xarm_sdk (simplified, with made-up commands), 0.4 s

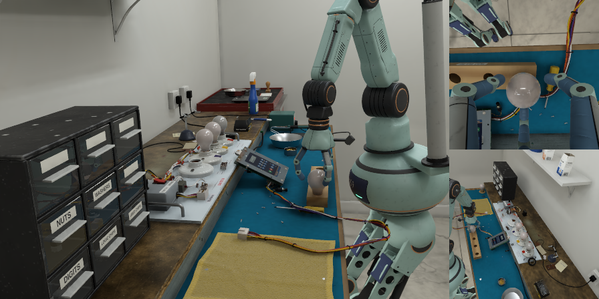R 280 198 949, 0 -1 -100, 78 63 0, 75, tips 0 -44 146, 40 23 147, -39 23 147. Base. Camera 694 1391 1385, -11 -96 -27, -99 12 -4
arm.set_servo_cartesian([280.5, 197.7, 948.8, -179.8, 0.2, 129.0])
arm.set_gripper_position(448)
arm.move_thumb(0.0, -44.4, 146.3)
arm.move_index(40.4, 23.2, 146.6)
arm.move_middle(-39.4, 22.6, 146.6)
base.move(0.0, 0.0, 0.0)

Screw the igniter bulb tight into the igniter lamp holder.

arm.set_servo_cartesian([280.5, 197.7, 942.8, -179.9, 0.2, 129.0])
arm.set_gripper_position(368)
arm.move_thumb(0.0, -37.2, 146.3)
arm.move_index(34.2, 19.1, 146.6)
arm.move_middle(-33.2, 18.5, 146.6)
base.move(-0.2, -0.2, 0.0)
